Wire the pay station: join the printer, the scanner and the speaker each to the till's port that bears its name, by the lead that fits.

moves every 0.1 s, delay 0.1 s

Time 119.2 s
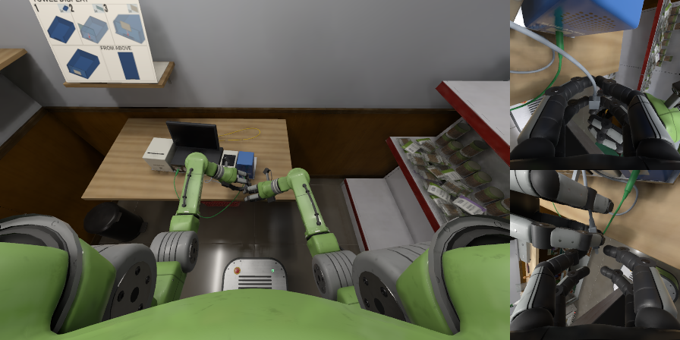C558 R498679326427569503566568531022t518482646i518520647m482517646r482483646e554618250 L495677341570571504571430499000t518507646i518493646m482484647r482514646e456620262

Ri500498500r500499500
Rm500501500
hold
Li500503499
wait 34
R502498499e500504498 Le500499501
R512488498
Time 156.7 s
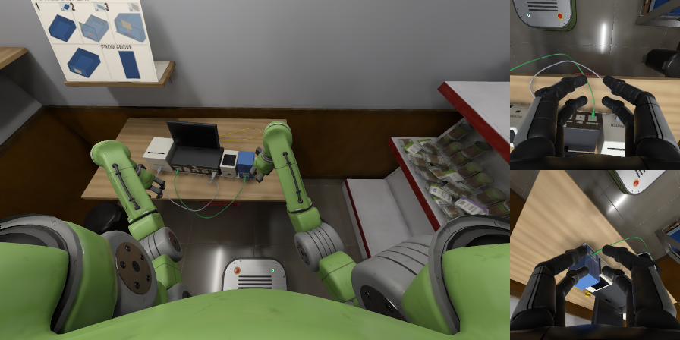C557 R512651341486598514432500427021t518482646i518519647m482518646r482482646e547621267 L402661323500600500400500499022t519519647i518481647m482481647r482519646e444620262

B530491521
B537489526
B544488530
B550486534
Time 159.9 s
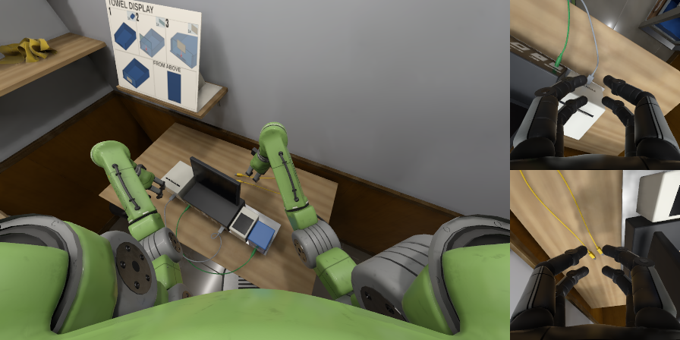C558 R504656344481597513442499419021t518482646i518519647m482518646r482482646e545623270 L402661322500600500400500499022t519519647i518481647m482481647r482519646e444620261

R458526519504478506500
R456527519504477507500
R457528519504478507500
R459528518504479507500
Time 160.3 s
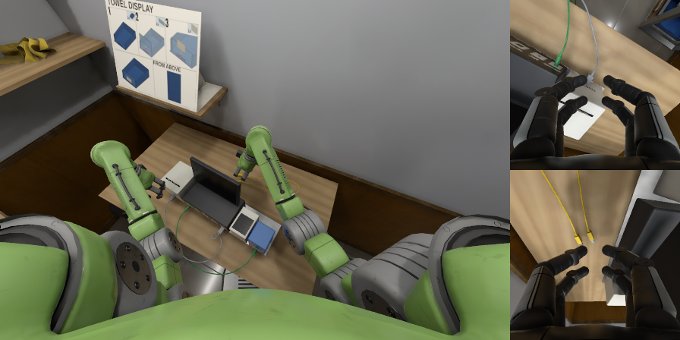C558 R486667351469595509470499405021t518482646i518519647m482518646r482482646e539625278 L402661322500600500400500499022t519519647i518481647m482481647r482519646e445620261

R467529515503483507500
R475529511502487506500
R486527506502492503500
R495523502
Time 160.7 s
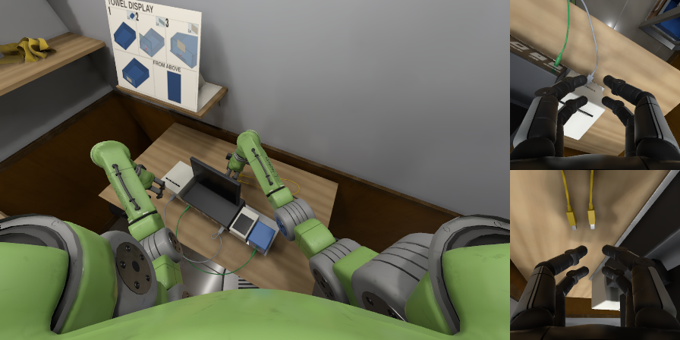C558 R475679356462592504489499401021t518482646i518519647m482518646r482482646e534625285 L402661322500600500400500499022t519519647i518481647m482481647r482519646e445620260

R500514499
R501505498501500501500
hold
R501499499
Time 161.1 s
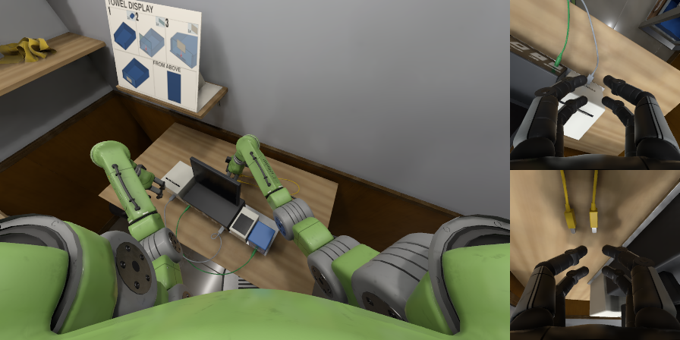C558 R474683357461592504490500401021t518482646i518519647m482518646r482482646e534626285 L402661322500600500400500499022t519519647i518481647m482481647r482519646e445620261

hold
hold
R501511499e500495502
R502523499500499500500e499496503
R502529499e499500504
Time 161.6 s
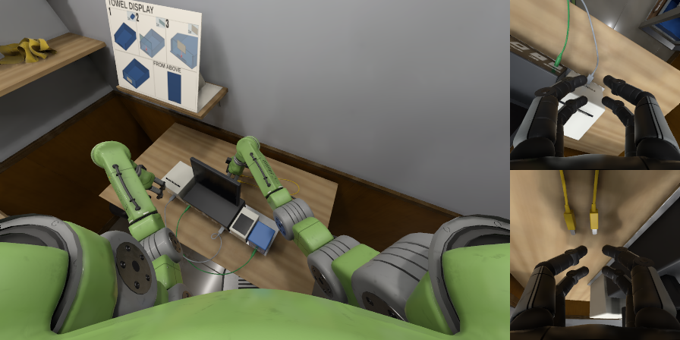C558 R474690357461592504491500400021t518482646i518519647m482518646r482482646e534626285 L402662322500600500400500499022t519519647i518481647m482481647r482519646e445620261

R502527499e499504504 Le500501501
R501520500500500500500
R501515499
R501507499
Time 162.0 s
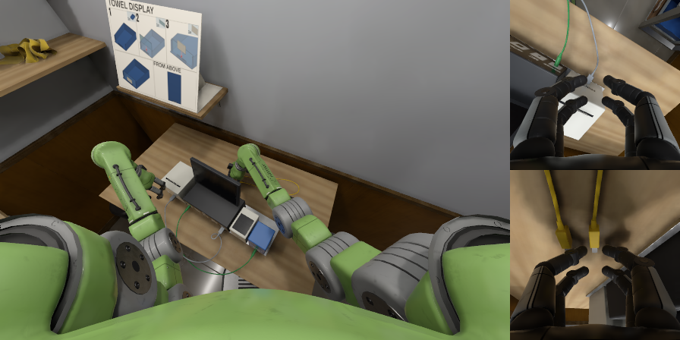C558 R474697357461592503491499400021t518482646i518519647m482518646r482482646e534626287 L402662322500600500400500499022t519519647i518481647m482481647r482519646e445620260

hold
hold
R501503498t500504500i500496500m500495500r500504500 Lt500505500i500495500m500495500r500505500
R501504499 Lt500511500i500489500m500489500r500511500
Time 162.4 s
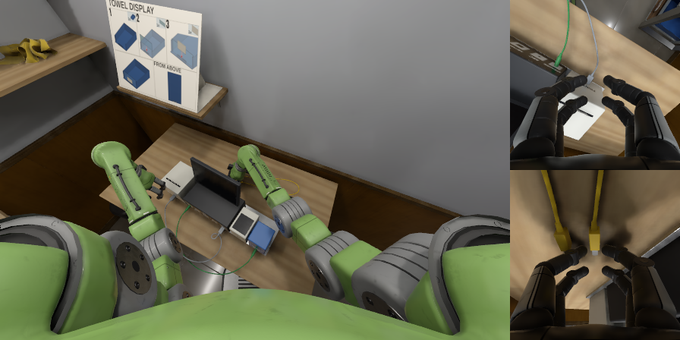C558 R474698357461592503491500400020t518482646i518518646m482518646r482482646e534627287 L402662322500600500400500499024t519520647i518480647m482480647r482520646e445620261

Rr500504500 Lt500512500i500488500m500488500r500512500
Rt500504500i500496500m500495500r500504500
Rt500504500i500496500m500495500r500504500
Rt500504500r500504500
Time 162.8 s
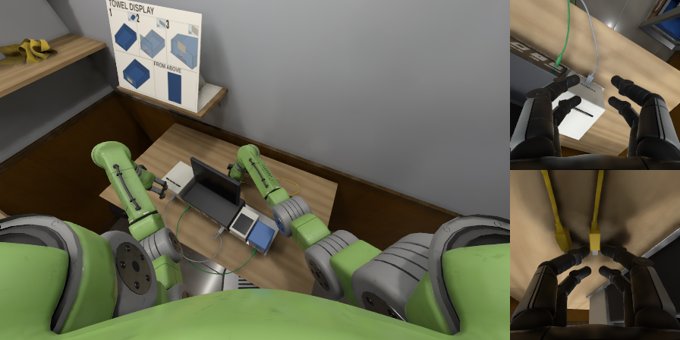C558 R474698357461592503491500400013t518487646i518515646m482512647r482487646e533626288 L402662322500600500400500499047t519532647i518469647m482469647r482531646e444620261

R502504498t500504500i500496500m500495500r500504500
Rt500504500i500496500m500495500r500504500
Rt500504500m500495500r500504500
Rt500504500i500496500m500496500r500505500
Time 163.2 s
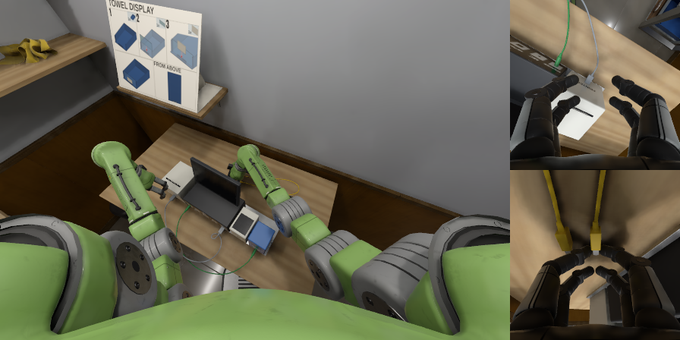C558 R474698357461592504491500400007t518491647i518513646m482506647r482492647e533626287 L402662322500600500400500499048t519532647i518468647m482468647r482532646e444620261

Rt500502500i500496500
R502502497t500505497i500491497m500491496r500508496
R502489497t500516491i500476488m500476485r500523486
R502473498t501526484i500464477m500463473r500535474
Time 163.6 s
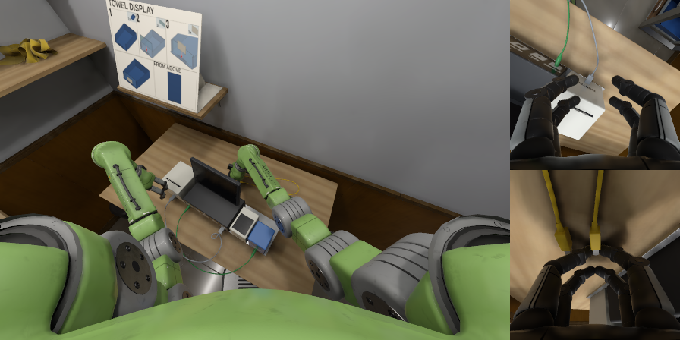C558 R475697357462592503491500400003t518492646i518511646m482505646r482494646e534627287 L402662322500600500400500499048t519532647i518468647m482468647r482532646e445620261

R506456498499503501500t501527482i500462474m500462470r500537472
R515452494498506501500t500527483m500462471
R532460489495513501500
R548472484491521502500t500525484
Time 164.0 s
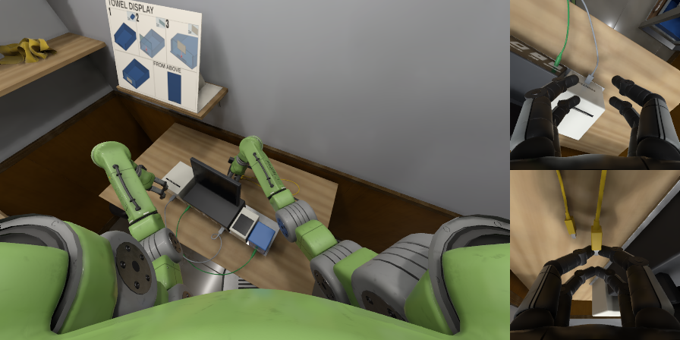C558 R483678354461592505478496403001t518494645i518511646m482504646r482495645e538626282 L402662322500600500400500499048t519532647i518468647m482468647r482532646e445620260

R557481482489525503500
R559485482490526504500
R560487482490526505500
R560487481490526506500
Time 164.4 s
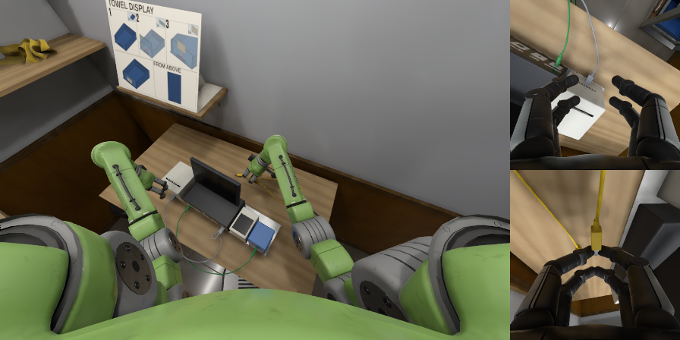C558 R507672347457590508445481419001t519494645i518511646m482504646r482495645e549628270 L402662322500600500400500499048t519532647i518468647m482468647r482532646e444620261

R559486481491526506500
R558487481492526507500
R553488482493524507500
R547490484494521506500
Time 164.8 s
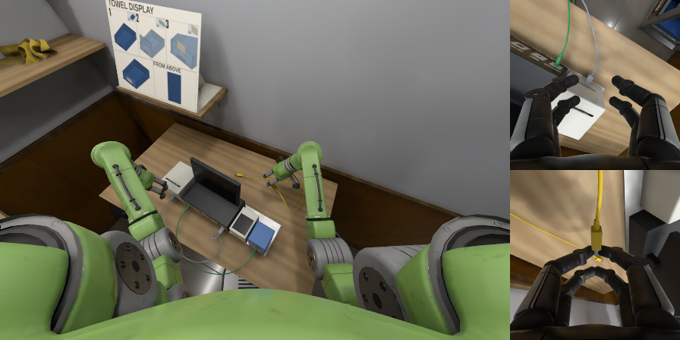C558 R529667341452587515423467445001t519494645i518511646m482504646r482495645e556628257 L402662322500600500400500499048t519532647i518468647m482468647r482532646e444620261

R537491488495516505500
R528494491497512504500
R516496494498507502500
Rt500520489i501469481m500469479r500530481
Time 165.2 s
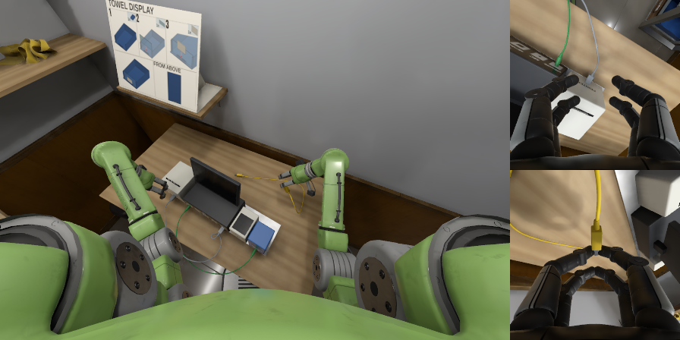C558 R538664338451585519418461458001t519494645i518511646m482504646r482495645e557627252 L402662322500600500400500499048t519532647i518468647m482468647r482532646e444620261

Rt500514494i501477488m500477487r500522488
Rt500510495i501482491m500482490r500517491
R501500499t500511495i501482491
Ri501482491m500481490 B494500500
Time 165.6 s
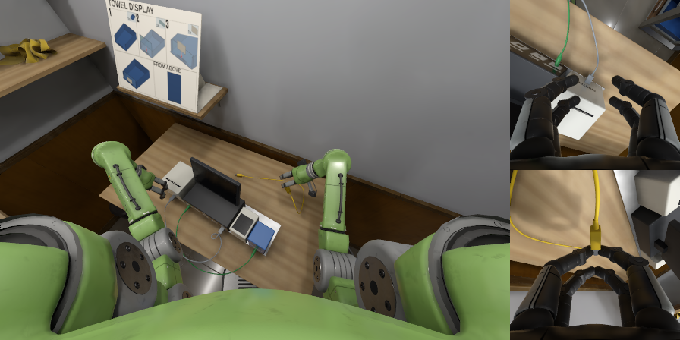C558 R538665338451585518418462458003t519492646i518511646m482504646r482494646e557626252 L402662322500600500400500499048t519532647i518468647m482468647r482532646e444620261

B484500500
B472500500
B461500500
B451500500
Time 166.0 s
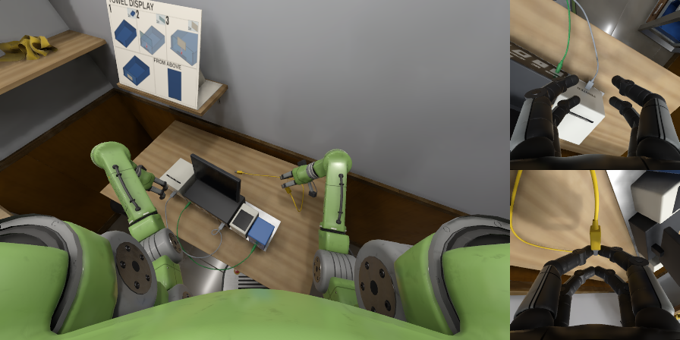C558 R538665336451585518418461458003t519492646i518511646m482504646r482494646e557626251 L402662320500600499400500499048t519532647i518468647m482468647r482532646e445620260

B442500500
B436500500
B433500500
Ri501482491 B431500500
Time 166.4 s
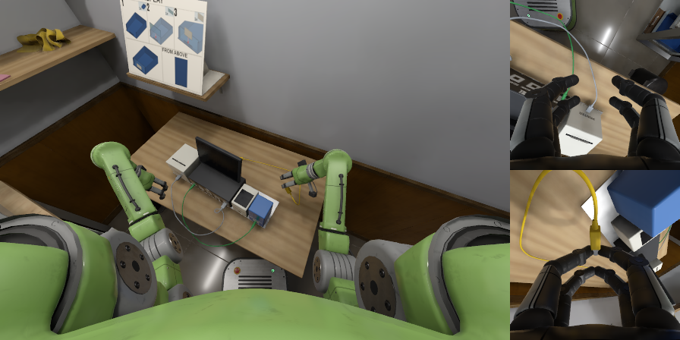C558 R538665338451585518418462458003t519492646i518511646m482504646r482494646e557626252 L402662322500600500400500499048t519532647i518468647m482468647r482532646e444620261

Ri501482491 B432500500
Ri501482491 B434500500
Ri501482491 B439500499
Ri501482491 B445500499
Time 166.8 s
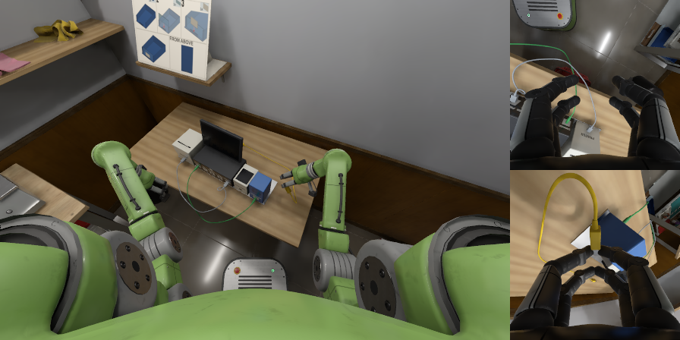C557 R538665339451585518418462458003t519492646i518511646m482504646r482494646e557626253 L402662322500600500400500499048t519532647i518468647m482468647r482532646e444620262

Ri502482491 B453500500
Ri502482491 B463500500
Ri502482491 B475500500
Ri502482491 B487500500
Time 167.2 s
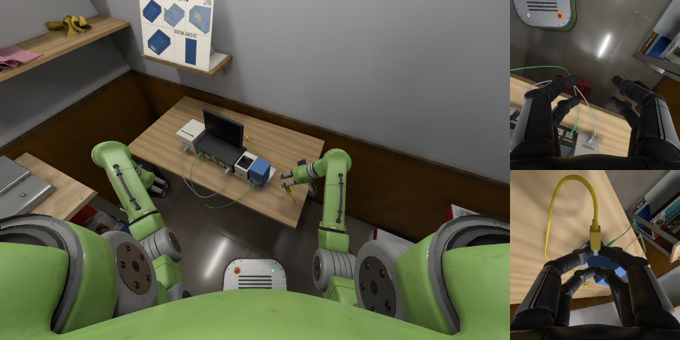C557 R538664339451585519418462458003t519492646i518511646m482504646r482494646e557627255 L402661323500600501400500499048t519532647i518468647m482468647r482532646e444620264

Ri502482491
Ri502482491
Ri502482491
Ri502482491
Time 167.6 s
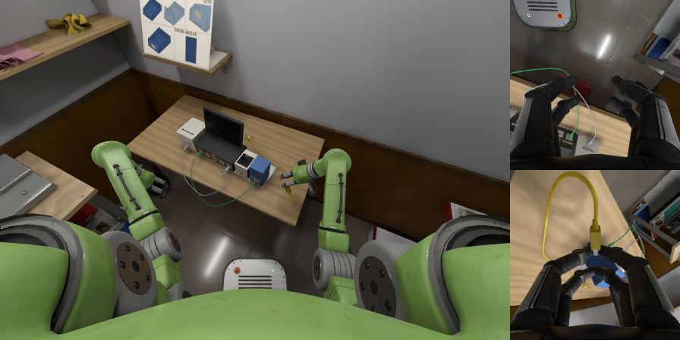C558 R538665338451585518418461458003t519492646i518511646m482504646r482494646e557626251 L402662322500600500400500499048t519532647i518468647m482468647r482532646e444620260

Rt499512494i502482491
Ri502482491
Ri502482491
Rt500512494i502482491
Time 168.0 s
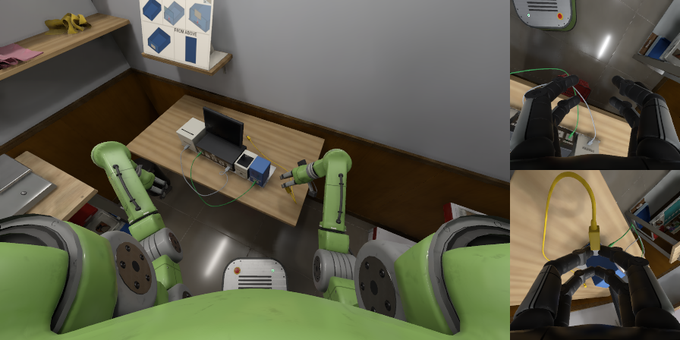C557 R538665338451585519418462458003t518492646i518511646m482504646r482494646e557626252 L402662322500600500400500499048t519532647i518468647m482468647r482532646e444620261

Ri502482491
Ri502482491
Ri502482491
Ri502482491
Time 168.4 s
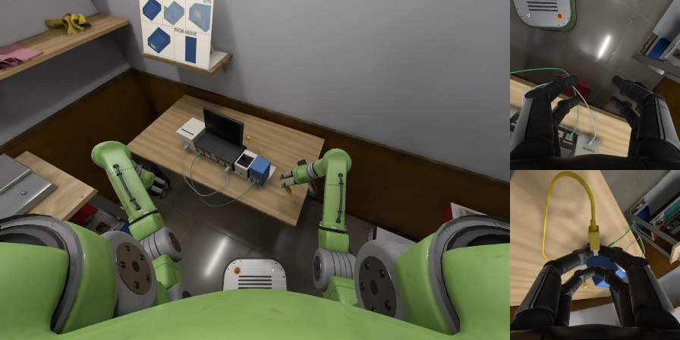C558 R538665338451585518418462458003t518492646i518511646m482504646r482494646e557626251 L402662322500600500400500499048t519532647i518468647m482468647r482532646e444620261

R498499497500501500500i502482491 L503499499501501499500
R486499496499506502500i502482491 L514502503503504494500
R472500494498512504500i502482491 L528505507506507488500
R457500492498517507500i502482491 L542509511508510482500
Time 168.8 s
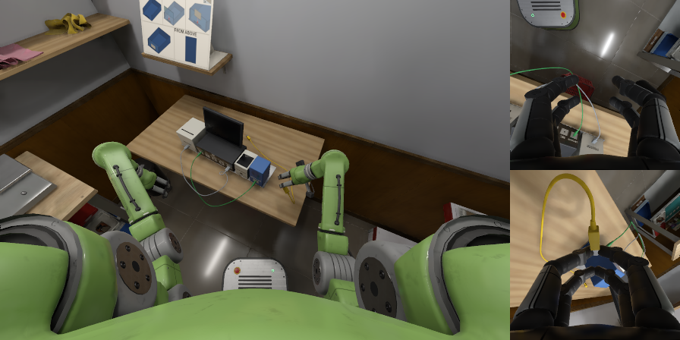C558 R533665337451584521415459466003t518492646i518511646m482504646r482494646e556627248 L407663324508600504400508505048t519532647i518468647m482468647r482532646e445620260

R448500491499521509500i502482491 L550511514508512478500
R443501491499523509500t501515492i502478489m500477487r500522488 L555512516508513475500
R442503494499524510500t501518491i501474486m500473484r500526485 L556512516507512474500
R442506502500526511500t500521488i501471482m500470480r500529481 L558512517505511474500
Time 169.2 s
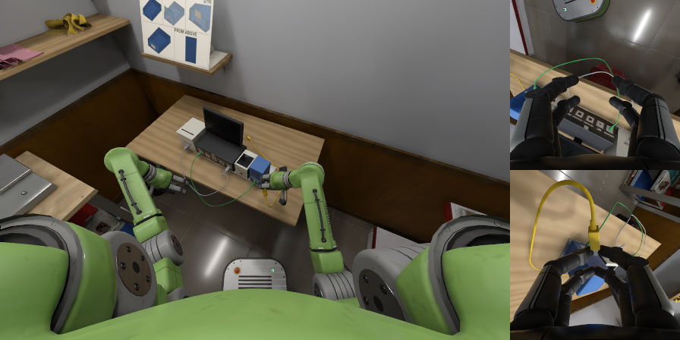C558 R510666335450579535414449494002t518493646i518511646m482504646r482494646e557629238 L430668331540591510410537523048t519532647i518468647m482468647r482532646e446620260

R444511511501527511500t500523486i501467479m500467476r500532478 L556512518503510474500
R448516520503526511500t500525484i501464476m500464473r500535474 L552512517501509476500
R452518526504525511500t500527483i501463475m500463471r500537473 L545511514500507479500
R458518527504522510500i501463474 L536508511500505483500
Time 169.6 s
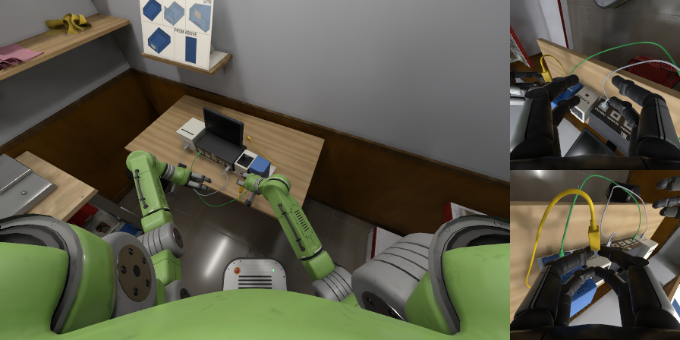C558 R489672342456572554426437523001t518493645i518510645m482504646r482495645e556632242 L452672338568573504431563535048t519532647i518468647m482468647r482532646e444621267

R465515524503519508500i501463475 L526505507500503487500
R473512518503515506500 L514502503
R480508513503511504500 L506500500500500498500
R490504507
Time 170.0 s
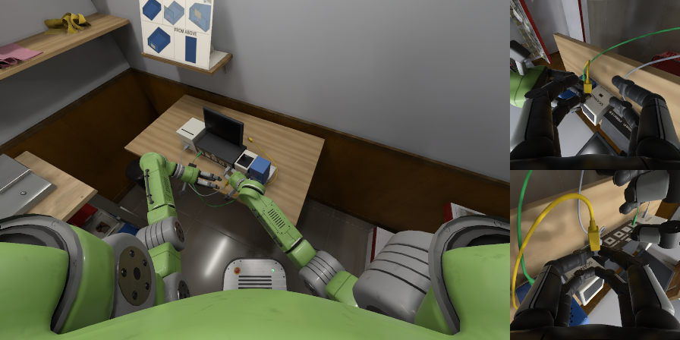C558 R477677351464566566438430536001t518493645i518510645m482504645r482495645e550634250 L459674340576565502439571536048t519532647i518468647m482468647r482532646e444622269

R497500502501502501500
Rt501523486i501466478m500466476r500533477
Rt501517491i501474486m500474484r500526485
Rt501511495i501483492m500482490r500517491
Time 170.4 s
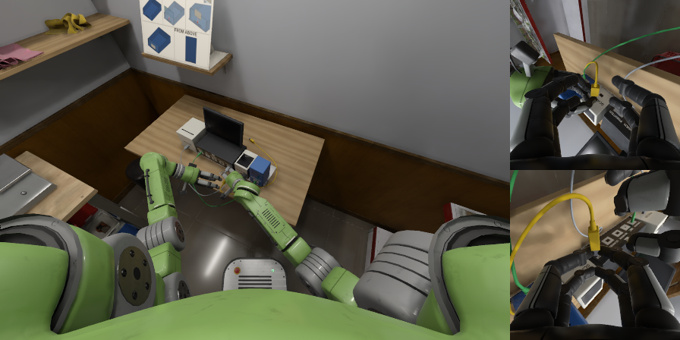C558 R476677352464565567439429536002t518493646i518510645m482504646r482494645e549634251 L459673340576565502439571536048t519532647i518468647m482468647r482532646e444622269

Ri501482492
Ri501482492
Ri501482492
hold
hold
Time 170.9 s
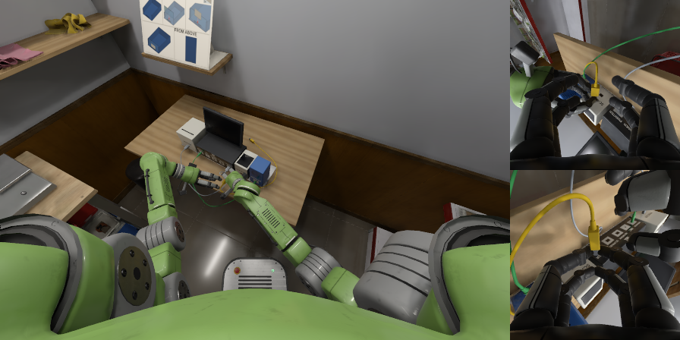C558 R476677352464565567439430536003t518492646i518511646m482504646r482494645e549634251 L459673340576565502439571536048t519532647i518468647m482468647r482532646e444622269

hold
L507506498503500499500t500495500i500505500m500505500r500496500
L512512498505500498500t500489500i500510500m500510500r500490500
Ri501482491 L515514498505500498500t500487500i500512500m500512500r500488500
Ri501482492 L514511499503500499500t500487500i500512500m500512500r500488500
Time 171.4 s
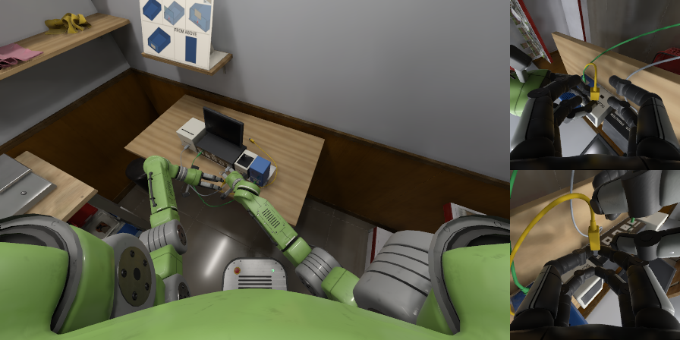C558 R476677352464565567439430536003t518492646i518511646m482504646r482494645e549634251 L464678340578563505441570540027t519521647i518477647m482478647r482523646e446625267

Ri501482492 L513510499t500494500i500507500m500507500r500490500
Ri501482492 L510507500501500500500t500495500i500506500m500506500r500495500
Ri501482491 Lt500499500i500502500m500502500r500498500
Ri501482491 L502500499t500492497i500509497m500509497r500493497
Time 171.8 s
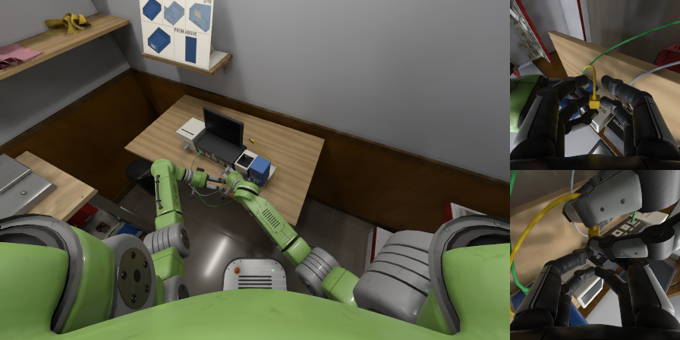C558 R476678352464565567439430536003t518492646i518511646m482504646r482494645e549634251 L466681340578562506441570541015t519515647i518484647m482484647r482516647e447627266

Ri501482492 Lt500499500i500502500m500502500r500498500
Ri501482492
Rt500513494i501482492 Lt500503501m500501500
Ri501482492 Lr500498500
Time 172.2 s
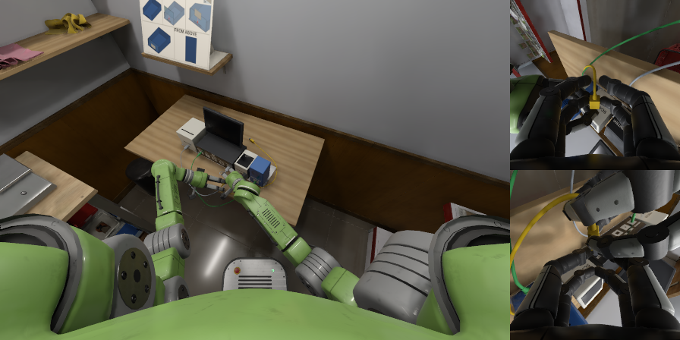C558 R476677352464565567439430536003t518492646i518511646m482504646r482494645e549634251 L467681340578562506441570541011t519514647i518486647m482485647r482516647e447627266

Ri501482492 Lm500502500r500497500
Ri501482492
Ri501482491 Lm500503500
Ri501482492 Lm500503499r500497499
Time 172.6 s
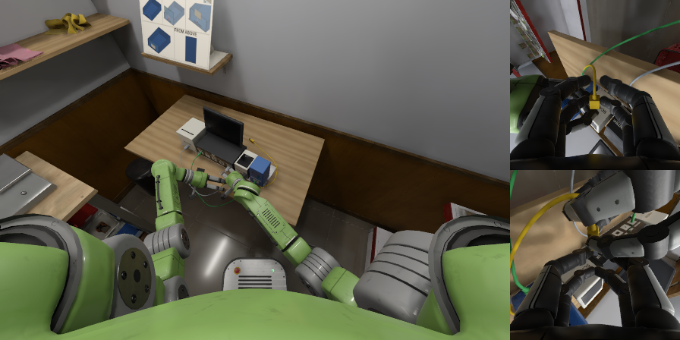C558 R476677352464565567439430536003t518492646i518511646m482504646r482494645e549634251 L467681340578562506441570541012t519514646i518486647m482485647r482515647e447627266

Rt500510496i501486494m500486493r500514494 Lt500497500i500503500
Rt500503499i500495498m500495498r500505498 Lt500495500i500505500m500502499r500498499
Rt500499500i500501500m500501500r500499500 Li500505500
Rt500499500m500501500r500499500 Lt500495500i500506500
Rt500498500i500502500m500501500r500498500 Lt500495500i500506499
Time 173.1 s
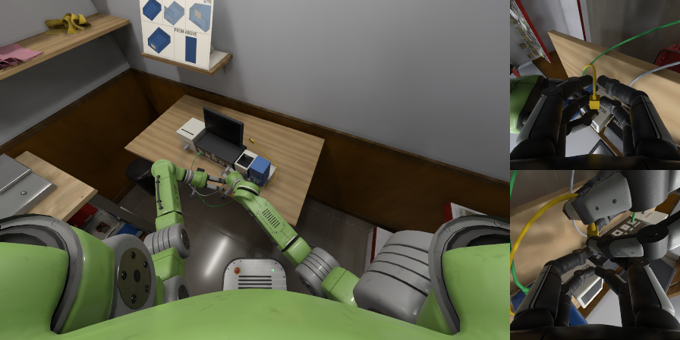C558 R476677352464565567439430536006t518491647i518512646m482506646r482492646e549634251 L467681340578562506441570541003t519510646i518490647m482485647r482515647e447627266

Rt500498500i500502500m500502500r500498500 Lt500495500
Rt500494500i500506500m500507500r500494500 Lt500497498i500505497m500508497r500493497
Rt500492500i500508500m500511500r500491500 Lt500488493i500519490m500522490r500478490
Lt500478486i500532479m500536480r500465480
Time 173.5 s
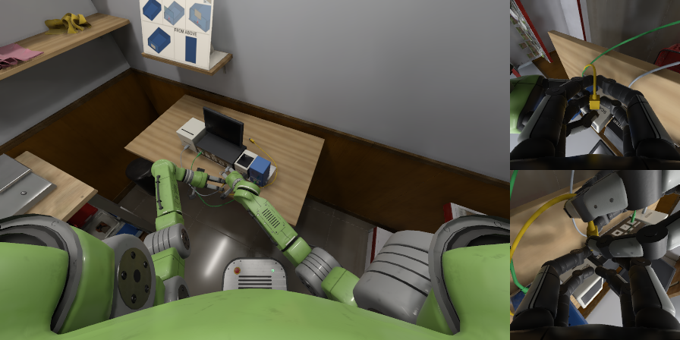C558 R476677352464565567439429536016t518485647i518517646m482511646r482487646e549634251 L467681340578562506441570541000t519505646i518495645m482486647r482514646e447627266

Ri500503500m500507500 Lt500473482i500538472m500543472r500457472
Ri500499500
Lr500458473
R502498497r500499500
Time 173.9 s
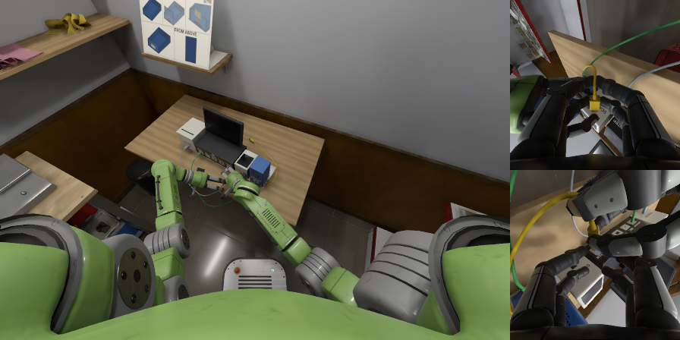C558 R476677352464565567439430536022t518482647i518519646m482518646r482482646e549634251 L467681340578562506441570541000t519505645i518495645m482487646r482513646e447627266

R507488487
R515478477499498499500
R528472474494490494500
R538472477488480488500 L500499500501500501500
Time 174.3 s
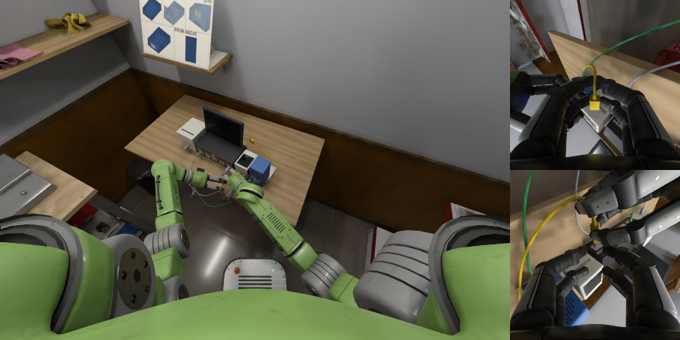C558 R484669343463571560432435534021t518481647i518519646m482518646r482482646e554632245 L467681340578562506441570541000t519505645i518495645m482487646r482513646e447627266

R543475483485471482500 L493502508503500507500
R545479488484467477500 L485505517507500513500
R545482491484466474500 L477508527511500519500
R544482492485468473500 L472509533513499523500
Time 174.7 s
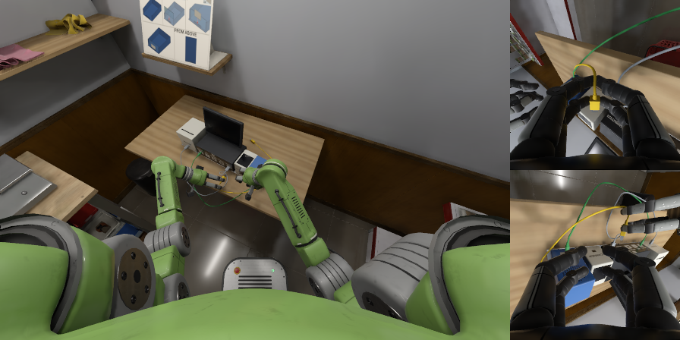C558 R500662338467589531409461512021t518481647i518519646m482518646r482482646e552625251 L461683347567573511431556546000t519505645i518495645m482487646r482513646e446628268

R540484492488471474500 L469510536514498526500
R536486491491475476500 L471512534514498528500
R529488492494480480500 L482516525513498527500
R522491494497486485500 L494519516512498524500
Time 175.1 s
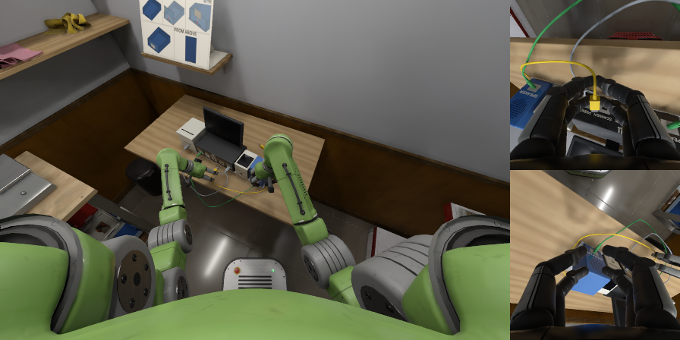C558 R516657334492599511403495478021t518481647i518519646m482518646r482482646e550617258 L449690361534590528416515552000t519505645i518495645m482487646r482513646e448630270

R513495496498492491500 L503515511509498517500
L506509509506499511500
R501499499 L505504506
hold
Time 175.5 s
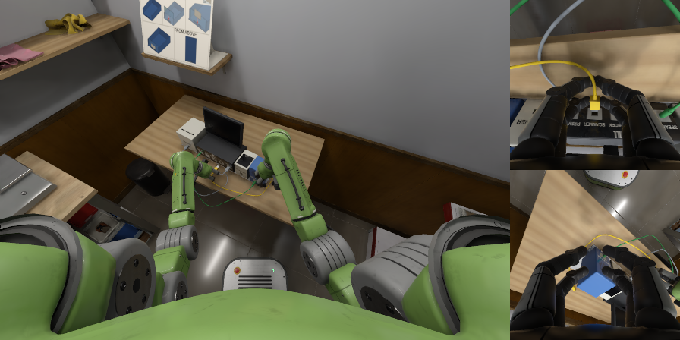C558 R518656334497600509403499474021t518481647i518519646m482518646r482482646e549616260 L449694365521591535414500552000t519505645i518495645m482487646r482513646e451633268

hold
hold
hold
hold
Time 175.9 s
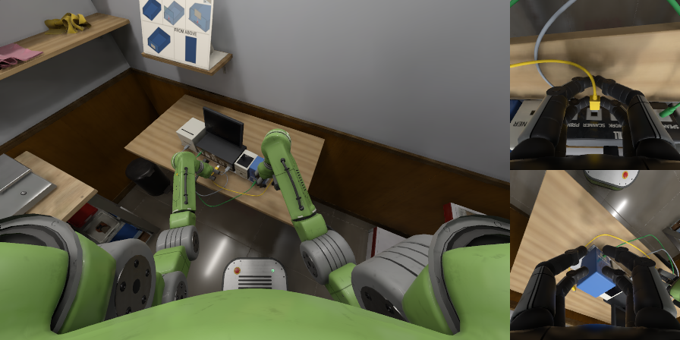C558 R518656334497600509403500474021t518481647i518519646m482518646r482482646e549616260 L450694365521591535414500552000t519505645i518495645m482487646r482513646e452633267

Lt500477485i500534476m500539476r500461476
R500500498 L501500499t500483490i500526484m500531484r500469484
Lt500490494i500517491m500522490r500478490
Lt500496498i500508497m500513496r500487496
R501499499 Lt500486492i500521488m500526487r500474488
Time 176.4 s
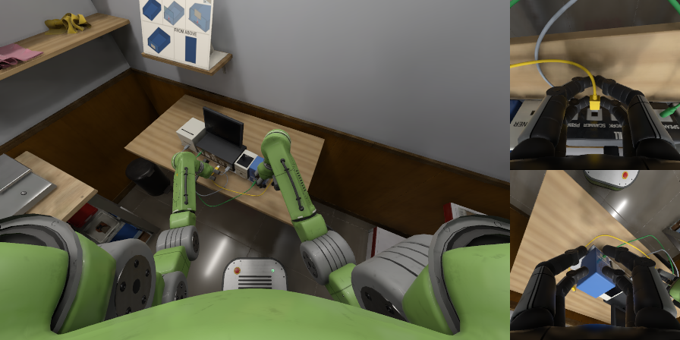C558 R518656334497600509403500474021t518481647i518519646m482518646r482482646e549616259 L450694365521591535414500552000t519506645i518495646m482487647r482514647e452633267

Lt500476485i500534476m500539475r500461476
Lt499473482i500537471m500542471r500457471
L502498502498500502500i500537473r500458472
L505496507494501504500i500536473m500542472
L506495510494501505500t500473483i500537472
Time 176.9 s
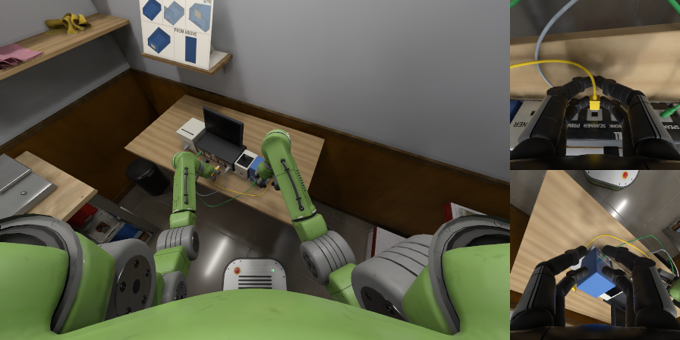C558 R518656334497600509403500474021t518481647i518519646m482518646r482482646e549616260 L450694366520592533414500552000t518505645i518496645m482487647r482513647e452632271

L505496509
L505499505499500501500
L504498504
L504499504t500475483i500536473
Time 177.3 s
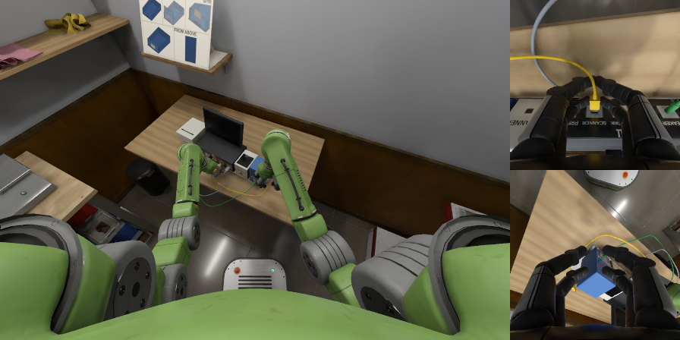C558 R518656334497600509403500474021t518481647i518519646m482518646r482482646e549616259 L452693369517594528415499552000t518505645i518496645m482487647r482513647e452630274

L504498506500500500500t500480487i500529480m500535479r500465479
L504498505t500487492i500521487m500527486r500473486
Lt500494496i500511494m500518493r500482493
Lt500501499i500501499m500508497r500492497
